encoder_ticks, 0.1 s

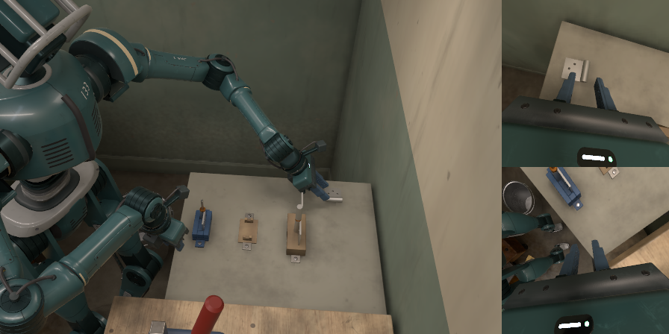R joints 80 32 -90 117 -102 72 -3, 375 -19 133, 5 29 -95, 100 -3 5, 25. L joints 54 51 -70 84 -150 60 71, 606 384 46, 59 28 -76, 43 -90 0, 36. Torso joints 463. Base. Camera 867 -610 1170, -31 62 -72, 89 46 2
2955,2414,1025,3383,888,2866,2011,25,2657,2632,1254,3003,340,2727,2851,36,463,0,0,2048

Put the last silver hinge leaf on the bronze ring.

2955,2415,1025,3383,888,2866,2011,25,2650,2606,1251,2946,333,2691,2840,36,463,0,0,2048
